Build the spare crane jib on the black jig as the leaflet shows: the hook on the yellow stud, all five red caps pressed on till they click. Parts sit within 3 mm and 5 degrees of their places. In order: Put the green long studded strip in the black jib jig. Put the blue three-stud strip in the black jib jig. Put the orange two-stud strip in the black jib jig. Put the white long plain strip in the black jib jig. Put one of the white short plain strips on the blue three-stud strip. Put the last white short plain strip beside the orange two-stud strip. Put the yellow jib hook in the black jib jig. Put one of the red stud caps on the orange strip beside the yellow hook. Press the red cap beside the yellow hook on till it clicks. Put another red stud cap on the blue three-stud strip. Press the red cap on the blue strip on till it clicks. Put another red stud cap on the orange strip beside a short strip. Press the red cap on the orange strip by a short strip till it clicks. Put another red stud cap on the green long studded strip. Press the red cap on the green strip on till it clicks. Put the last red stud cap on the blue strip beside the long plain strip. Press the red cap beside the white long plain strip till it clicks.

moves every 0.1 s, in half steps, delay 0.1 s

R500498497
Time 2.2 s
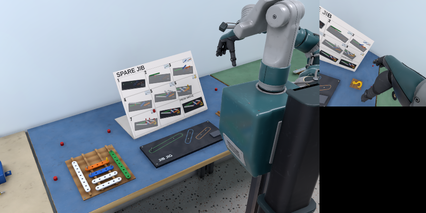C532 R571630546499600499462501593096t515488623i521606624m504606625r487607622l472604602e658613523

hold
Ri501500500r500489501l500498501
R498500496i502500500m501500500r500458494l502476507
Rm502500500r502436467l506446496
Rm502500500r503448447l507438468
Ri501500500r502475456l504461454
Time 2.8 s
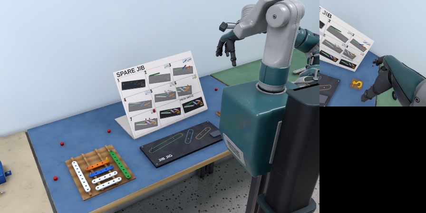C532 R571630545499600499462501593096t515488623i523605624m505606625r488551604l476564606e658613523

Rl502488462
hold
Rr500501495l501500494
Rr500500498l500500498 B499504505
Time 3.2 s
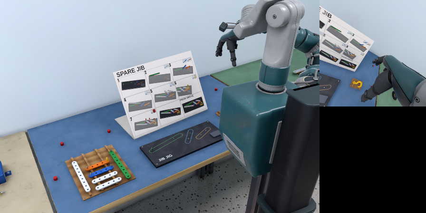C532 R571630545499600499462501593096t515488623i524605624m506606625r490539571l479539561e658613523

Rr500500498 B495514518
Rr500500498 B489527536
Rr500500498 B483538552
B479546562
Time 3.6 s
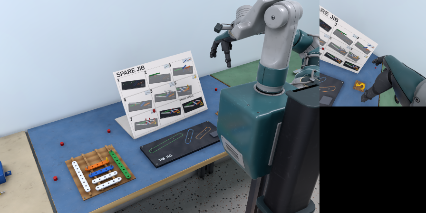C532 R557630539499600499456501590096t515488623i524605624m506606625r490540567l478539560e640613522

Rr500501499 B478549566
B479547564
B482541556
B486532543
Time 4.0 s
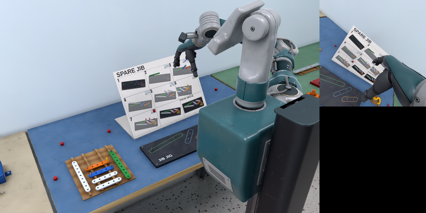C532 R519630514500600499439501579096t515488623i524605624m506606625r490540566l478539560e606613514

B492519527
hold
hold
hold
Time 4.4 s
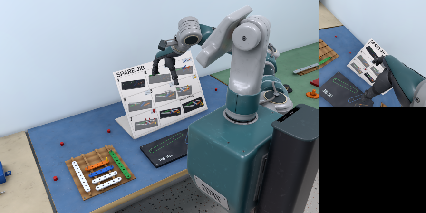C532 R507629503500600499434501575096t515488623i524605624m506606625r490540566l478539560e597613511

hold
hold
hold
hold
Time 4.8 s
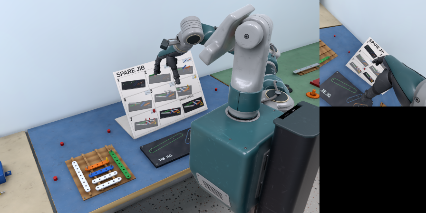C532 R509630505500600499434501575096t515488623i524605624m506606625r490540566l478539560e598613512

hold
R487514485500488500500t500501500i500497501m500499500
R470532472500476500500t500506501i500490501m500493500
R460544465500468500500t500512501i500485501m500488500
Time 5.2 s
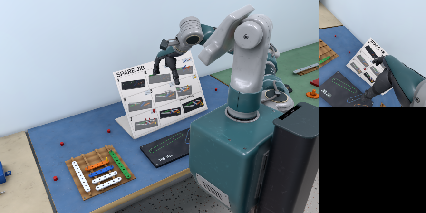C532 R507631504500600499432501573096t515488623i524605624m506606625r490540566l478539560e597614512

R455550461500464500500t500514501i500488500m500488500
R455552458501462502500t500512500i500490500m500488500
R455552458501462502500t500512500i500489500m500488500
R454550459500462500500t500513500i500489500m500488500
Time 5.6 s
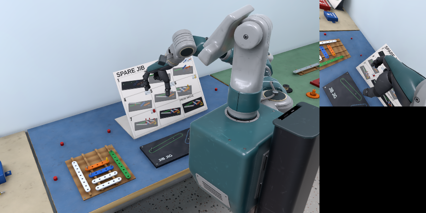C532 R498641496500600499415501553074t515503624i524589626m506593625r490540566l478539560e592619513

R454552459500462500500t500513500i500489500m500488500
R454552459501462502500t500511500i500488500m500488500
R457552460501462502500t500510500i500488500m500488500e476526500
R455552458500462500500t500509500i500494500m500488500
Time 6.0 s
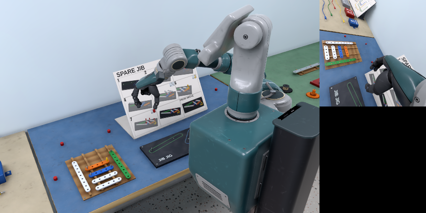C532 R487654487500600499403500524041t515518624i524573626m506575625r490540566l478539560e584627513

R454552459500462500500t500509500i500494500m500495500
R454552459500462500500t500503500m500495500
R455552461500462500500t500503500
R455552458501462502500t500504499i500496499m500495499l501500499
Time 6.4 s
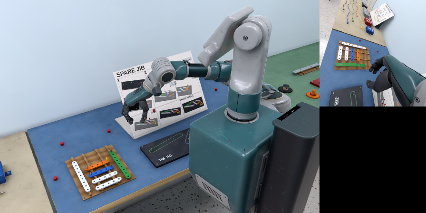C532 R479664480501600499400501499025t515527624i524566626m506567625r490540566l478539560e577632513

R455552458501462502500t500502500i500500499m500499500l501500500
R455552458500462500500i500501500
R455552461500462500500
R458556461500464500500
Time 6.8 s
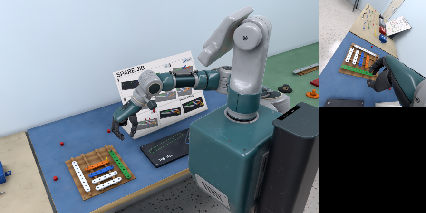C532 R468677471501600500405501468021t515529624i524565625m506564625r490541566l479539560e564640509

R463558465500468503500
R475556476500478503500
R489546488500490500500e487518489
R497526495
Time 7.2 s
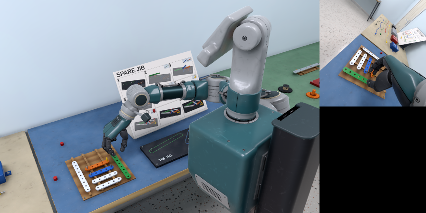C532 R461689465500600500414500449022t515529624i524565626m506565625r490541566l479539560e558646506

hold
hold
hold
hold
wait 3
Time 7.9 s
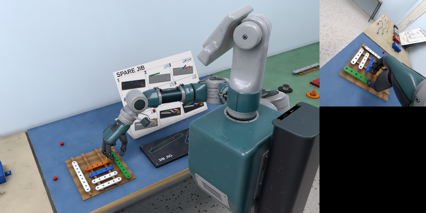C532 R461691465500600500414500449022t515529624i524565626m506565625r490541566l479539560e558646506

R503514498
R506528498
R507538500502498499500
R506536501
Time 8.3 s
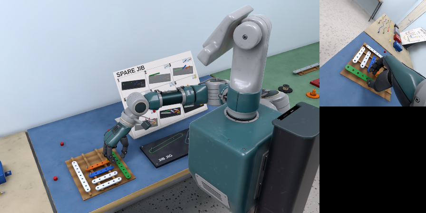C532 R462695465500600500414500449022t515529624i524565626m506565625r490541566l479539560e559648506

R503532498
R502526496501500502500
R500514497
hold
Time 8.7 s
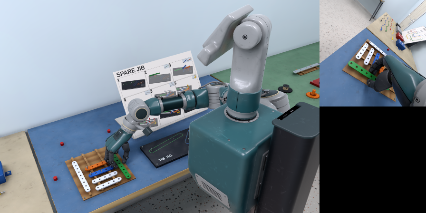C532 R462701465500600500414500449022t515529624i524565626m506565625r490541566l479539560e560651505

hold
hold
Rt500505500i500494500m500495500
hold
Rt500505500i500494500m500495500
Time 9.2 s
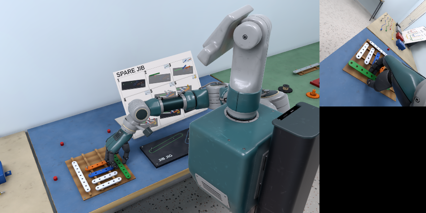C532 R462701465500600501414500449018t515530625i524563626m506563626r490541566l479539560e560651505

Rt500502499i500498499m500499499
Rt500507498i499497499m500498499r500500499l500500499
Rr500500497l500500497
Rt501507498m500497499
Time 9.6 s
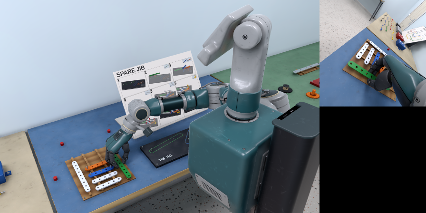C532 R462701465500600501414500449015t515531624i524561626m506561626r490541565l479539559e560651505

Ri500496499r500500497
Rr500500497l501500498
hold
Rr500501497l500501498
R499488496
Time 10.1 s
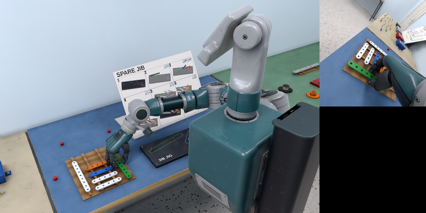C532 R462701465500600501414500449015t515532624i524561626m506561626r490540561l479539556e560651505

R499464496
R504442499500506500500
R514434510501514502500
R527446517501524502500e533468518
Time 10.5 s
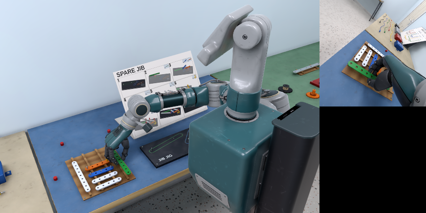C532 R463693465500600500413500451015t515532624i524561626m506561626r490541560l478540554e561647507

R536468523500532500500
R541486527500538500500
R542496529500540500500
R542500529500538500500
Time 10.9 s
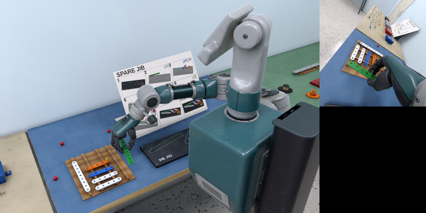C532 R470687470500600501404500470015t515532624i524561626m506561626r490541560l478540554e569644509

R542500529500538500500
R542500529500538500500
R542500529502538499500
R542500529502538499500
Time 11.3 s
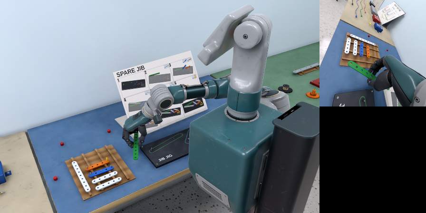C532 R480687478500600500400500502015t515532624i524561626m506561626r490541560l478540554e582645510

R541498530500538500500
R542498529500538500500
R542500529500538500500
R542500529502538499500
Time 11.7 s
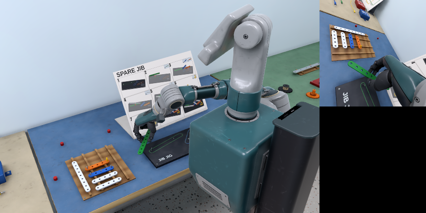C532 R488687484500600500404500527015t515532624i524561626m506561626r490541560l478540554e589645510

R542500529502538499500e533494498
R541498527500538500500e530492498
R542498529500538500500e529494496
R541504527502538499500
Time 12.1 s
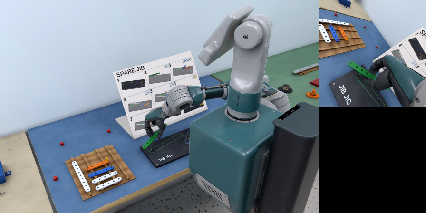C532 R497687491500600500415500553015t515532624i524561626m506561626r490541560l478540554e596644509

R540516528502536499500
R531528520500528500500
R518536512500516500500
R507532503
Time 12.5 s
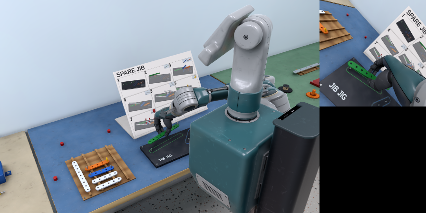C532 R506690497500600500431500573015t515532624i524561626m506561626r490541560l478540554e601645508

R502516499502502499500
hold
hold
R502508499
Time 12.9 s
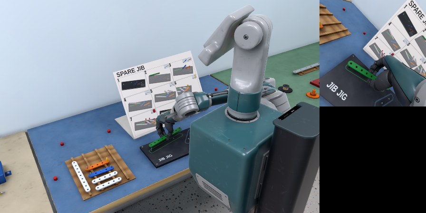C532 R507694498500600501434500575015t515532624i524561626m506561626r490541560l478540554e602647507

R504516499500502500500
R504514499
hold
hold
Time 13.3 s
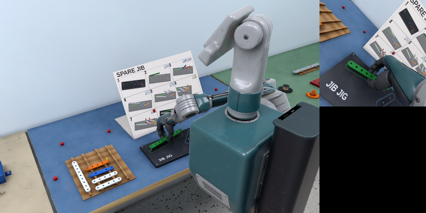C532 R507697498500600501434500576015t515532624i524561626m506561626r490541560l478540554e603648506

hold
R499504498
R499510498
R499514498
R499514496t502506499m500496498r500501499l500500499
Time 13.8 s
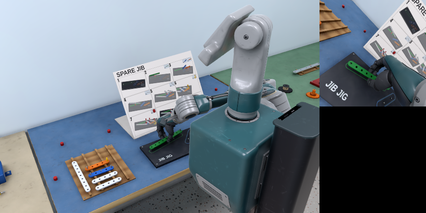C532 R507698498500600501434500576015t515532624i524561626m506561626r490541560l478540554e603649506

R499508496
hold
hold
Rt501505499i499497499m500498499
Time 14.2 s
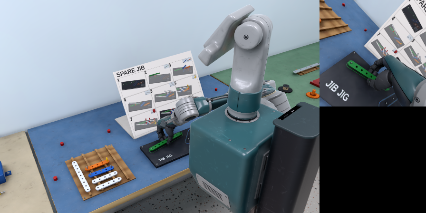C532 R507700498500600501434500576015t516531625i524561626m506561625r490542559l478540554e603650506

Rt500502500i500499500m500499500
Rt500499500i500501500m500501500
Rt500499500i500502500m500502500
Rt500498500i500502500m500502500
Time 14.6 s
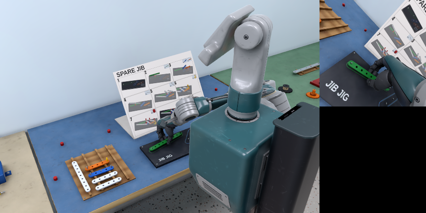C532 R507700498500600501434500576016t516530625i524561626m506561625r490542559l478540554e603650506

Rt500498500i500503500m500503500
Rt500496500i500505500m500504500r500499502l500500501
Rt500497500r500500503l500500502
Rr500501504
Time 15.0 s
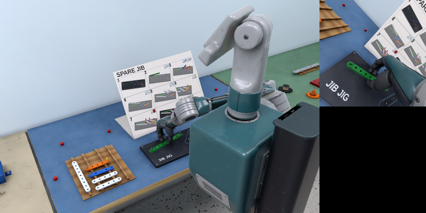C532 R507700498500600501434500576022t515528625i524565626m506565625r490542559l478540554e603650506

Rm500501500r500500503l500500502
hold
Rr500500502l500500502
Rr500500502
Rt500501500l501500502
Rr500499501
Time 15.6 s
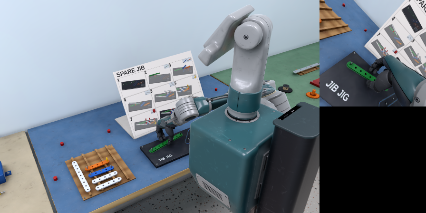C532 R507700498500600501434500576026t515526625i524567626m507567625r490542564l478540557e603650506

R500496497t500502500i500498500r500498501l501499502
R500474497m500498500r500499501
R497450495
R482438486500502500500e473478514
R464440474500504500500
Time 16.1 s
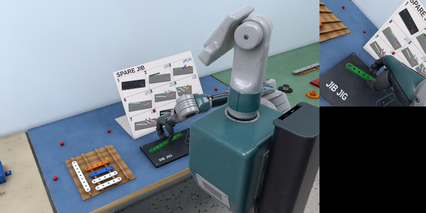C532 R507695498500600501434500575023t515528625i524566626m506566625r490540566l479539560e602648507

R439460455500504500500
R418484440500506500500
R408496433500508500500e369524492
R407500431500508500500e370518482
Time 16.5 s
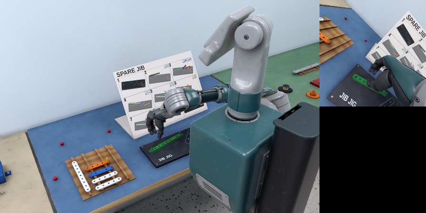C532 R495686490500600500437500578023t515528625i524565626m506565625r490540566l479539560e584649509

R408498433500508500500e374514472
R410500432500508500500e380514463
R407498431501508502500e384508455
R407500431501508502500e390500448
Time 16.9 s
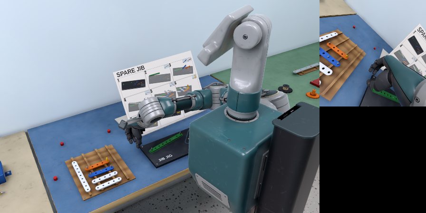C532 R475686475501600500442501581022t515528625i524565626m506565625r490540566l479539560e556652503

R407500431500506500500e394476451
R409502435500506500500e403476446
R421512444501506502500e422490445
R438526454501506502500
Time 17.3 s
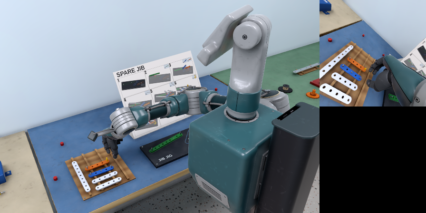C532 R455687461501600500446501584022t515528625i524565626m506565625r490540566l479539560e533649492

R463536472
R486540488
R499526498
hold
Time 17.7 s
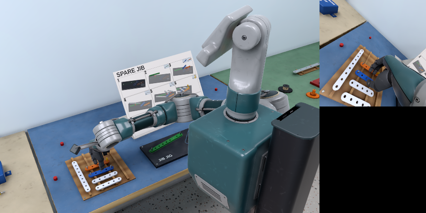C532 R446694455501600500449500586022t515528625i524565626m506565625r490540566l479539560e525652484

hold
hold
R502514496498504501500
R502528496498508501500
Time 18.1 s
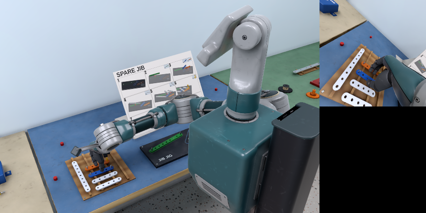C532 R446695455500600500449500586022t515528625i524565626m506565625r490540566l479539560e526652484

R502534496
R500528497
R500516497
hold
